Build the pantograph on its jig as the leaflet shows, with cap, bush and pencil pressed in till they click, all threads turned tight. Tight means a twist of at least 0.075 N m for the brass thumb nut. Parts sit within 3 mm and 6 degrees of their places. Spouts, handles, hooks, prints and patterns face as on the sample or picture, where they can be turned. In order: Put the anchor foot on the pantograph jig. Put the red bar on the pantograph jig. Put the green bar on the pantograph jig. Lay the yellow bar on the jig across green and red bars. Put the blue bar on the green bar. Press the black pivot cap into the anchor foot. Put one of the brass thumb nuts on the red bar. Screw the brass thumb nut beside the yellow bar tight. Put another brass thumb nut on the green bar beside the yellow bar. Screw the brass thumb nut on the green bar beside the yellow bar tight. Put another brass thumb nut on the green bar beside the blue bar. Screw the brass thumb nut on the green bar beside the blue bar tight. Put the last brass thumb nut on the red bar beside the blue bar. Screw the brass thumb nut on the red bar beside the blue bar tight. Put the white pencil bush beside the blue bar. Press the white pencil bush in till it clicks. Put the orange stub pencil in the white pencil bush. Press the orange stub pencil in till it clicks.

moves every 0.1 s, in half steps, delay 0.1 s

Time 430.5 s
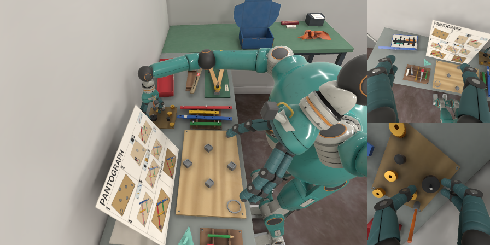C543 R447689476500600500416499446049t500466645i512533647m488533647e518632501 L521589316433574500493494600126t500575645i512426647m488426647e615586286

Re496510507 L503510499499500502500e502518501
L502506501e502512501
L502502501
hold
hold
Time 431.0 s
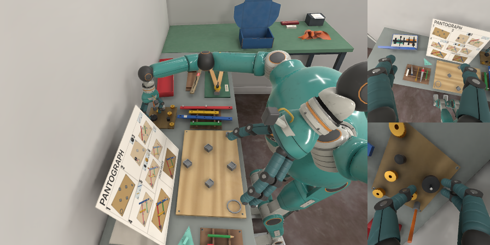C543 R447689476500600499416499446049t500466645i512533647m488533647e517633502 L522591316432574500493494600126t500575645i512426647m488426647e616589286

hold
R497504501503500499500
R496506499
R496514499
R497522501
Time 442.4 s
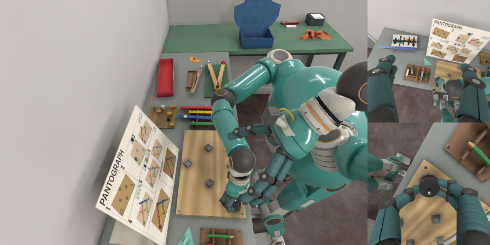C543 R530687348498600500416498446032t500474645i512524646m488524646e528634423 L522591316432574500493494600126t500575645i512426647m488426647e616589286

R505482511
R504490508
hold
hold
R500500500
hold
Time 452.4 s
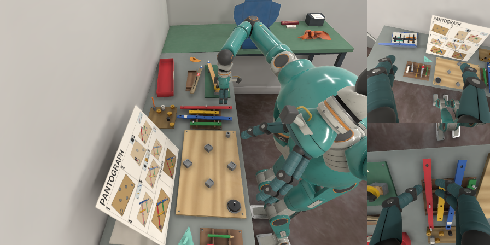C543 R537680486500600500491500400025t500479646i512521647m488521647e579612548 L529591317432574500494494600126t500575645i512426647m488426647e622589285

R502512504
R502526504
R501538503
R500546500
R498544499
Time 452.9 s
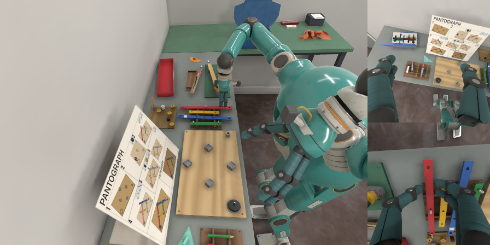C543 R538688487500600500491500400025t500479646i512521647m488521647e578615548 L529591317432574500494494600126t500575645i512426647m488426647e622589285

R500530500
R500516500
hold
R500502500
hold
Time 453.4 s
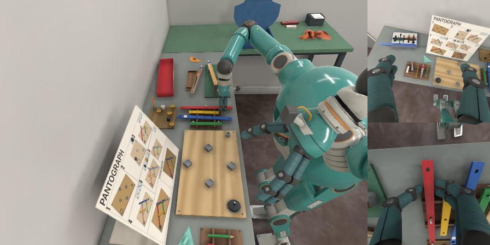C543 R538693487500600500491500400025t500479646i512521647m488521647e577617548 L529591317432574500494494600126t500575645i512426647m488426647e622589285

Rt500505500i500495500m500495500
hold
Rt500505500i500495500m500495500
Ri500494500m500495500
Rt500506498i500496499m500496499
Rt500516493i500489495m500489495
Rt500525487i500483492m500482492
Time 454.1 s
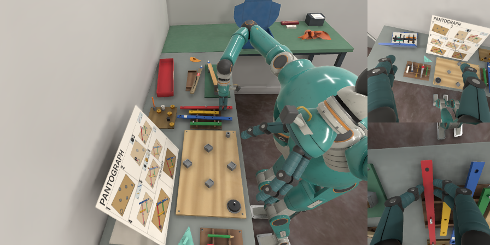C543 R538693487500600500491500400016t500483646i512516647m488516647e577617548 L529591317432574500494494600126t500575645i512426647m488426647e622589285

Rt500526486i500481491m500481491
Ri500480492m500480492
Ri500480491
Rm500480491
hold
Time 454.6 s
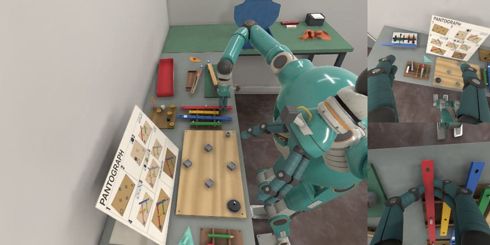C543 R538693487500600500491500400013t500485645i512516646m488516646e577617548 L529591317432574500494494600126t500575645i512426647m488426647e622589285

hold
R500492500
R498480499
R496456492499502502500
R488438478499504502500
R475438447500510500500
R465452415501516498500e391552462
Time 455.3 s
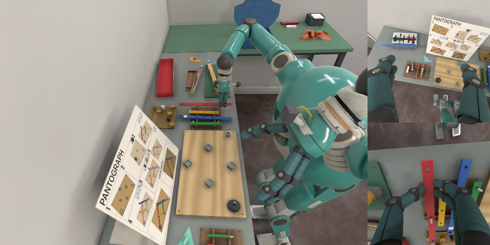C543 R536682484499600500488500401013t500485645i512516646m488516646e572617546 L529591317432574500494494600126t500575645i512426647m488426647e622589285

R464472388500518500500e363560432
R470488370500520500500e360558411
R484498365498522499500e372550392
R497500366498524499500e392534384
R521502377500522500500
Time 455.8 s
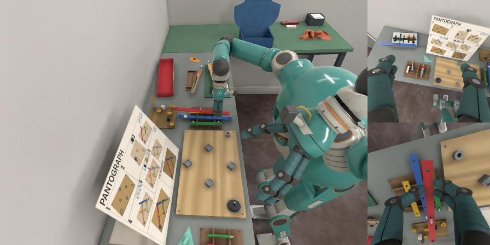C543 R528677451500600499470500404013t500485645i512516646m488516646e538631521 L529591317432574500494494600126t500575645i512426647m488426647e622589285

R535500389499522502500
R524500387497522501500
R504500381498522499500
R495500377498522499500
R493498376497522501500
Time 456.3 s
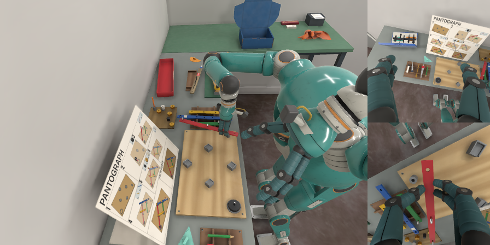C543 R533677419500600500452500413013t500485645i512516646m488516646e522633489 L529591317432574500494494600126t500575645i512426647m488426647e622589285

R493498376497522501500
R491500375497522501500
R491500375498522499500
R491500375497522501500
R492504377497522501500
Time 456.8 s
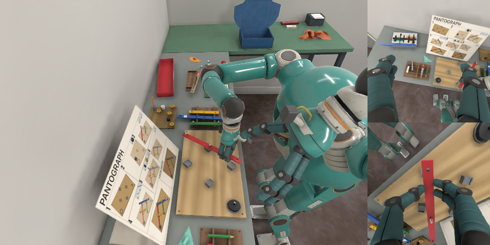C543 R530677385500600499434499425013t500485645i512516646m488516646e522631456 L529591317432574500494494600126t500575645i512426647m488426647e622589285

R493508383497522501500
R495516406497518501500
R496522430497512501500
R496520462
R497512486t500524488
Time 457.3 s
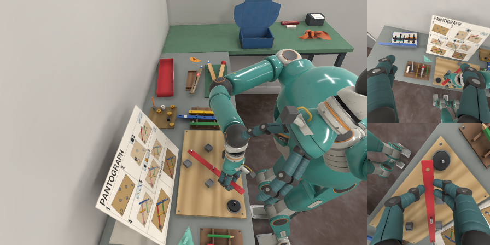C543 R529681360499600498423498436013t500485645i512516646m488516646e529631435 L529591317432574500494494600126t500575645i512426647m488426647e622589285

R498506496
hold
R500500500
hold
R499500502500502500500
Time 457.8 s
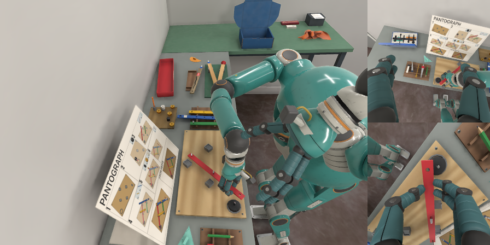C543 R528682359499600497423498436013t500485645i512516646m488516646e529632435 L529591317432574500494494600126t500575645i512426647m488426647e622589285

hold
hold
hold
R493502493502500504500
R484504485504500505500
R482514481504500505500
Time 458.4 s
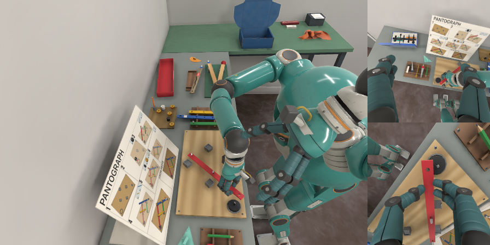C543 R527683358497600498423497436013t500485645i512516646m488516646e530631433 L529591317432574500494494600126t500575645i512426647m488426647e622589285

R485524483504502505500
R490522489
R496512495501500503500
R496508502
R497506505
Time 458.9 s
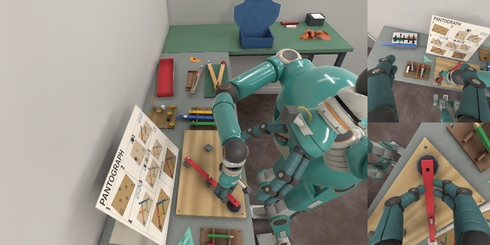C543 R524687355494600501423496437013t500485645i512516646m488516646e532633430 L529591317432574500494494600126t500575645i512426647m488426647e622589285

R498506503498500503500e493496510
R502508501494500506500
R502506501493500507500
R502506501496500507500
R500502500498500503500
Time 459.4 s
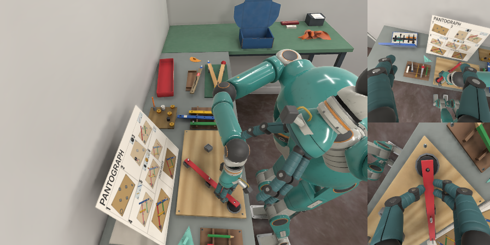C543 R524688356490599497423490437013t500485645i512515646m488516646e530633433 L529591317432574500494494600126t500575645i512426647m488426647e622589285

hold
R500500500
hold
hold
R500504500499500502500
R500508500498500503500
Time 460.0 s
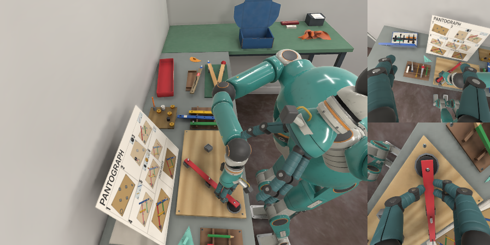C543 R524689356489599496423489437013t500485645i512515646m488516646e530633433 L529591317432574500494494600126t500575645i512426647m488426647e622589285

R502508501
R502504501500502500500t500524489m500479490
R500502500505502496500
R498504499507500493500
R498506499507498490500
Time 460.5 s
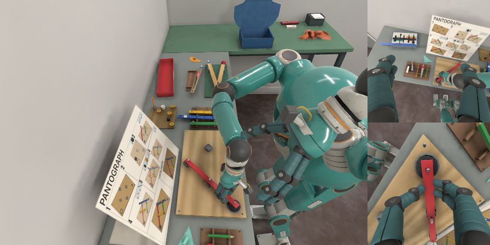C543 R524690356490599497423490437014t500485645i512515646m488516646e531634432 L529591317432574500494494600126t500575645i512426647m488426647e622589285

R497506501505500492500
R499504502503500495500
hold
hold
R499492502
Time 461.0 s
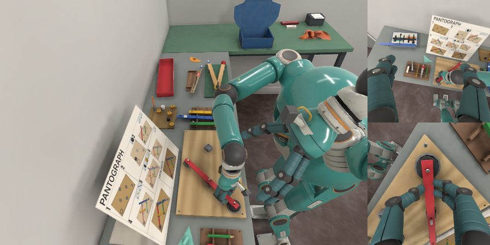C543 R524691356495600500423496437013t500485645i512515646m488516646e532634430 L529591317432574500494494600126t500575645i512426647m488426647e622589285

R499480502
R500472500
R502470501
R507472507
R515478514498500499500
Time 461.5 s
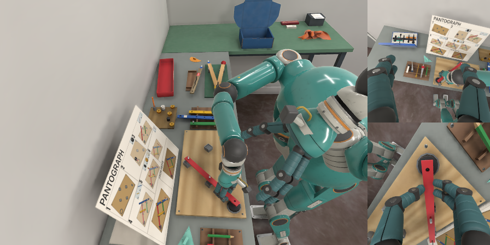C543 R524685356495600500423496437014t500484645i512515646m488515646e531631431 L529591317432574500494494600126t500575645i512426647m488426647e622589285

R520486518497500498500
R518492517497502498500
R513496509
R505500503
hold
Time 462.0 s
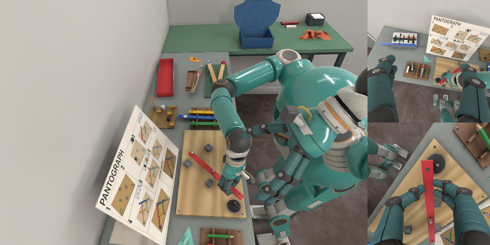C543 R528682359496600498422496437014t500484645i512515646m488515646e529631435 L529591317432574500494494600126t500575645i512426647m488426647e622589285

hold
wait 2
R496500495
R492500490502498501500
R487506484
R482512481503498502500
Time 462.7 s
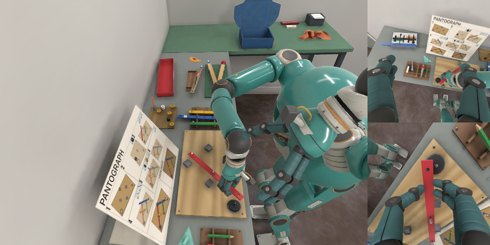C543 R527682358496600499423496437014t500484645i512515646m488515646e530631433 L529591317432574500494494600126t500575645i512426647m488426647e622589285

R485516483503498502500
R490518489503498502500
R496516495
R498512499
R498508503
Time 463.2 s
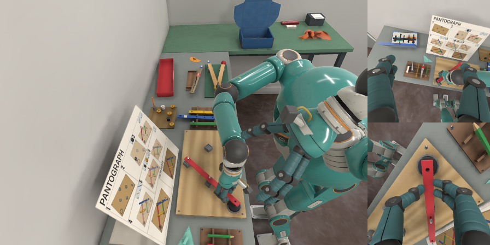C543 R524686355495600501423497436014t500484645i512515646m488515646e532632429 L529591317432574500494494600126t500575645i512426647m488426647e622589285

R497506505
R499506502496500502500
R501506498494500506500
R503506499493500507500
R502504501496500507500
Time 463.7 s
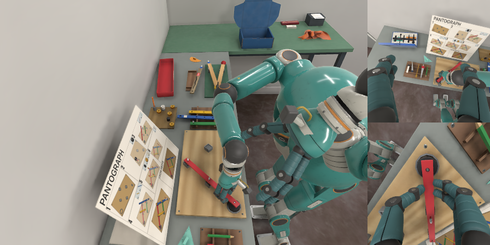C543 R524688355492600498424493436014t500484645i512515646m488515646e531633432 L529591317432574500494494600126t500575645i512426647m488426647e622589285

R502502501498500503500e497494505
R500500500
hold
hold
R500504500499500502500
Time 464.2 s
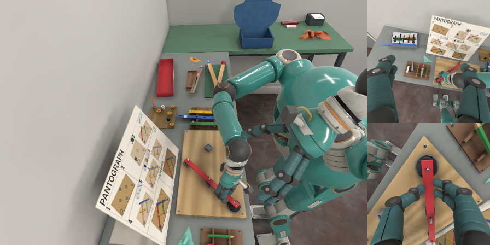C543 R524689356490599496424490436014t500484645i512515646m488515646e530633432 L529591317432574500494494600126t500575645i512426647m488426647e622589285

R500508500498500503500
R500508500
R500504500500502500500
R500504500503502495500
R498504499505500492500
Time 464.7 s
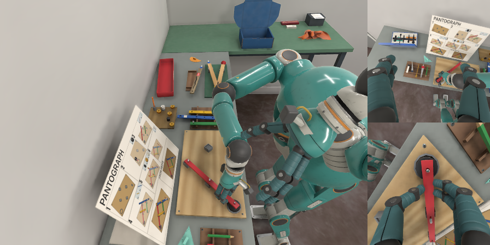C543 R524690356490599497423490437014t500484645i512515646m488515646e530634432 L529591317432574500494494600126t500575645i512426647m488426647e622589285

R498504499507498490500
R498504499505498492500
hold
hold
R500502500
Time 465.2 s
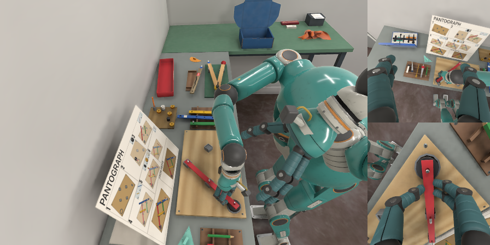C543 R524691355495600500424496436014t500484645i512515646m488515646e532634430 L529591317432574500494494600126t500575645i512426647m488426647e622589285

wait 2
Rt500513495i500490496m500489496
Rt500499500i500499500m500499500
Rt500499500i500501500m500501500
Rt500498500i500502500m500502500
Rt500497500i500504500m500503500
Rt500497500m500503500
Rt500497500
hold
Ri500501500m500501500
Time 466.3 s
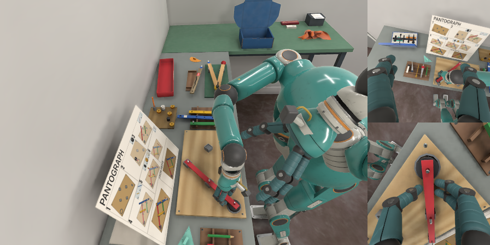C543 R524691355495600500424496436025t500478646i512521647m488521646e532634430 L529591317432574500494494600126t500575645i512426647m488426647e622589285

Rt500499500m500501500
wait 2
R500490500
R499478502
R498456511500498500500
R496438524500496500500
R493434555500488500500
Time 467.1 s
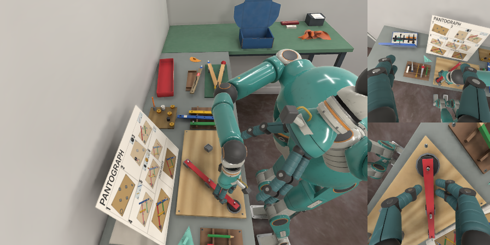C543 R524685357495600500424496435026t500478646i512521647m488521647e530630433 L529591317432574500494494600126t500575645i512426647m488426647e622589285

R491446587501480498500e461476585
R487468611501476498500e460488605
R486488623501474498500
R486498627501472498500
R488500628501470498500
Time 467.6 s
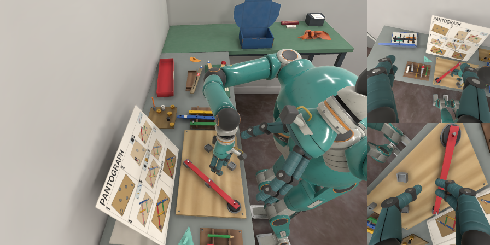C543 R521675383496600499438497421026t500478646i512521647m488521647e521628461 L529591317432574501494494600126t500575645i512426647m488426647e622589285

R487502625501470498500
R487502625502472497500
R486500627502472497500e517500624
R487500625501472498500e527494623
R487502625503472499500
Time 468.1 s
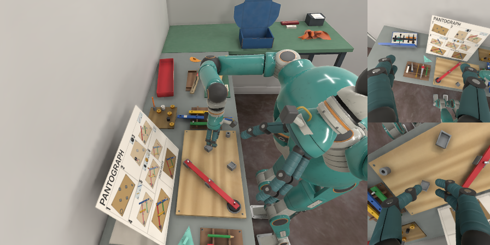C543 R518675417498600499462498408026t500478646i512521647m488521647e524630495 L529591317432574501494494600126t500575645i512426647m488426647e622589285

R487502625503472499500
R486504623501472498500
R488508617501474498500
R491516594503478499500
R493522569503484499500
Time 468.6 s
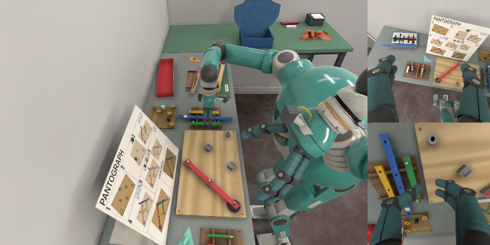C543 R515676450499600499486499401026t500478646i512521647m488521647e539629523 L529591317432574501494494600126t500575645i512426647m488426647e622589285

R496522538501490498500
R498514513
R499506502
hold
hold
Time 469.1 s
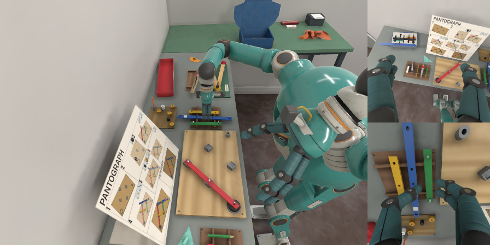C543 R514680457500600500492500400026t500478646i512521647m488521647e542630526 L529591317432574500494494600126t500575645i512426647m488426647e622589285

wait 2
R500506500
R500514500500502500500
R501528498
R501540498
R501546498
